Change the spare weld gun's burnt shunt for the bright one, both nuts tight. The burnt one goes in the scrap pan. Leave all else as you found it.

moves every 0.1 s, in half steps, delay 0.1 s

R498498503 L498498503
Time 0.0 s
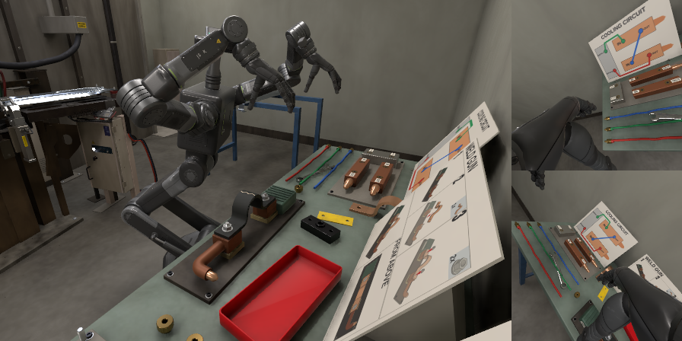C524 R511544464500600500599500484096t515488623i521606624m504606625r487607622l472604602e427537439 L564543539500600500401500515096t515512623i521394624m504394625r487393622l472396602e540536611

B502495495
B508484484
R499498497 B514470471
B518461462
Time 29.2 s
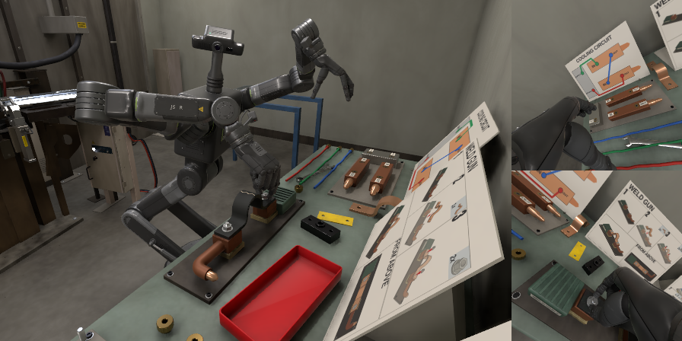C524 R505589415499600500590501457003t513535624i515562626m507545562r490543556l478542551e405535427 L564543503500600500404500528096t515512623i521394624m504394625r487393622l472396602e550536576

R498498503500404500500
R498498503500400500500
R500496504500392500500
R498496506500398500500t501506499i501491498
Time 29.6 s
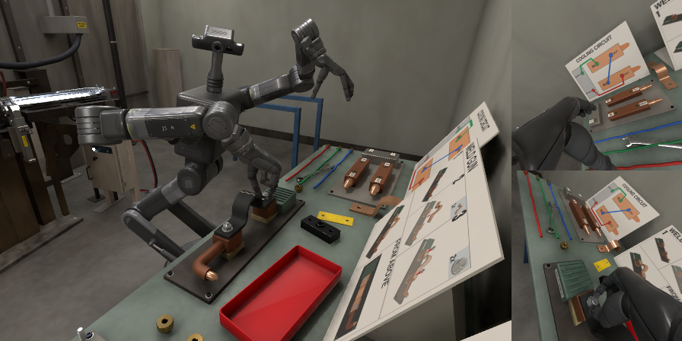C524 R505589415500600500598500521003t513535624i515562626m507545562r490543556l478542551e405547422 L564543503500600500404500528096t515512623i521394624m504394625r487393622l472396602e550536577

R497496505500432500500t500501500i500499500
R497496505500468500500t501500500i500502500
Rt501500500i500502500
Rt501499500i500502500
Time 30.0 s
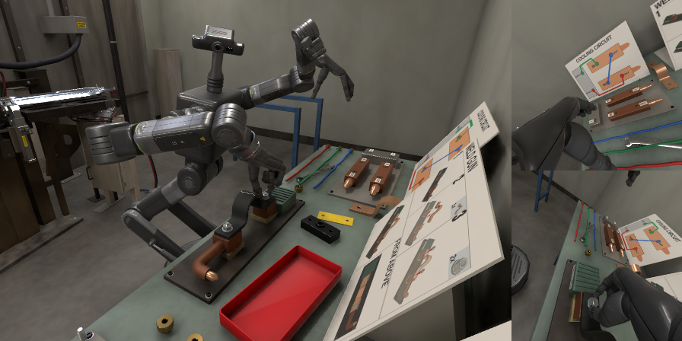C524 R505589416501600500582500558006t513533625i515563626m507545562r490543556l478542551e414556416 L564543503500600500404500528096t515512623i521394624m504394625r487393622l472396602e550536577

Rt500498500i499503500
R500500500500518500500t501494499i500504499m500499503r500498502l500499502
R500498500500560500500t501495499i500502499m500500504r500499504l501498503
R497498501499596502500m500499508r500497505l501498506
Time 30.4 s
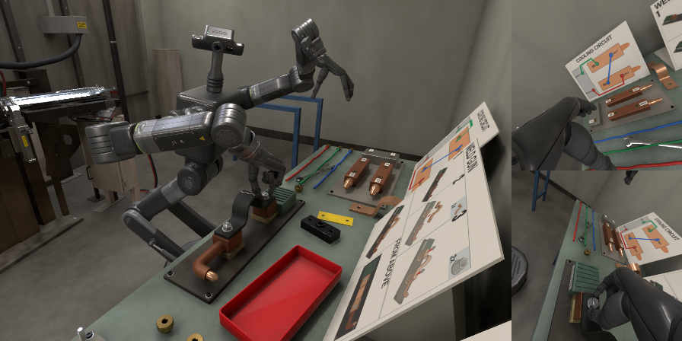C524 R505590415500600500586500552011t513529624i515567625m507545564r490542557l478541552e413556416 L564543503500600500404500528096t515512623i521394624m504394625r487393622l472396602e550536577

R497494505500606500500t501499500i500499500m500499504r500499506l500499504e447436542
R498496503499602497500m499500502l500500502e463426543
R501496503499596497500m499499504r500501503l500500502
R501498503498594499500r500500502
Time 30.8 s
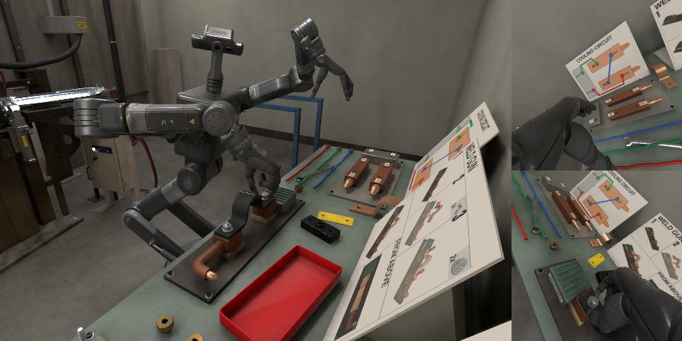C524 R505589415500600500599500486013t514527624i515567625m506544569r490540563l478540557e404544424 L564543503500600500404500528096t515512623i521394624m504394625r487393622l472396602e550536577

R502496504500592500500r500500502
R501498503500596500500m500501502l501500501e540468492
R501496503501600498500l501500501e557492474
R499498502499606497500
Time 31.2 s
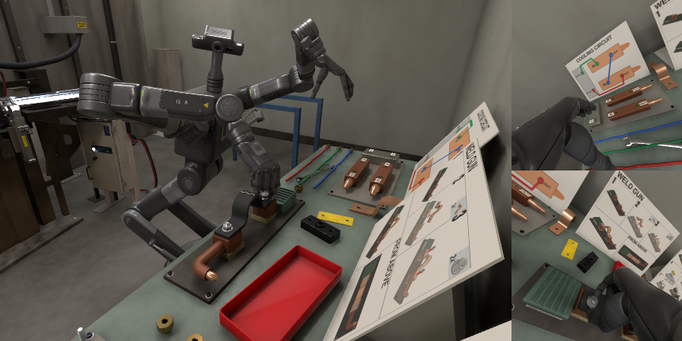C524 R505589416499600500572501431013t514527624i515567625m506543573r490540566l479539559e408532427 L564543503500600500404500528096t515512623i521394624m504394625r487393622l472396602e550536576

R499496502498608499500
R499498502500610500500
R501496503500616500500
R499498502500620500500
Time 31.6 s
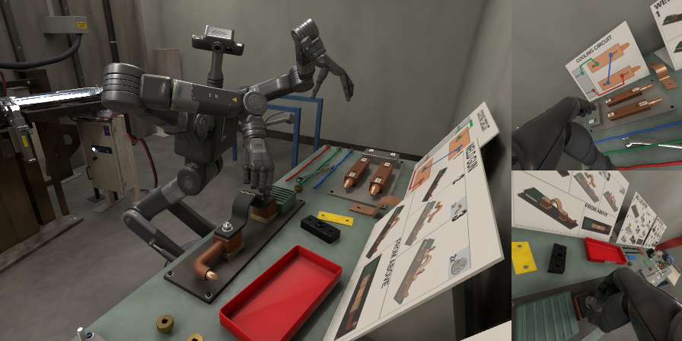C524 R505589415500600500508500400013t514527624i515567625m506544574r490540566l479539559e424526423 L564543503500600500404500528096t515512623i521394624m504394625r487393622l472396602e550536576

R500498504500622500500
R498498503500622500500t500504500i500496500
R499498502500624500500
R499498502500608500500t500504500i500495500
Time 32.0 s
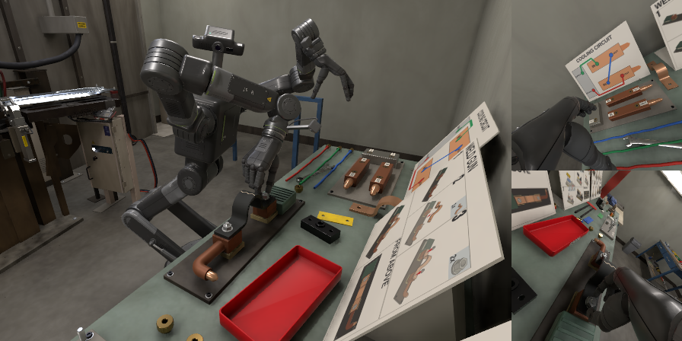C524 R505589416500600500433500426010t515529624i515565625m506544574r490540566l479539559e447514428 L564543503500600500404500528096t515512623i521394624m504394625r487393622l472396602e550536576

R499498502500564500500t500504500i500495500
R497496501500522500500t500498500i500495500
R496496502t501500500i500498500
Rt501506498i501495498m500500499r500500499
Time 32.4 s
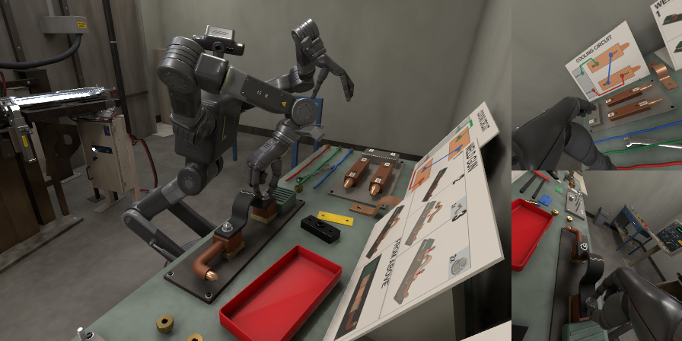C524 R505589415500600500409499458007t514530624i515560626m506544574r490540566l479539559e456513430 L564543503500600500404500528096t515512623i521394624m504394625r487393622l472396602e550536576

Rt501511497i501491496m500500497r500500497l500500497
Rt501512497i502490496
R499496502500498500500m500500497r500500497
R499496502500464500500m500500497r500500497l501501498
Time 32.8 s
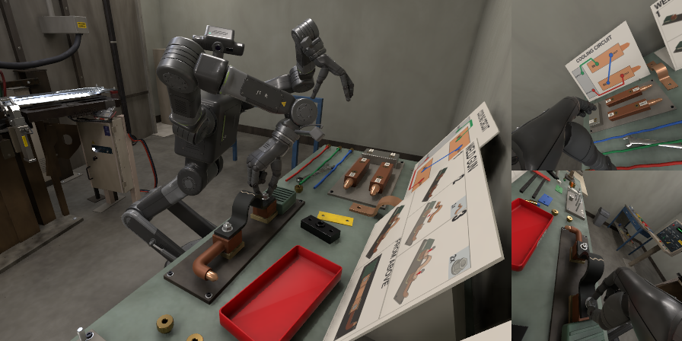C524 R505589416500600500410500457004t515532624i516559625m506544571r490540563l479540557e456513430 L564543503500600500404500528096t515512623i521394624m504394625r487393622l472396602e550536576

R497496501500420500500m500500497l501501498
R499496502501386498500m500500497r500500497l501501498
R499496502501378498500t501510497m500500497l500500498
R499498502500378500500m500500497r500501497l500500498
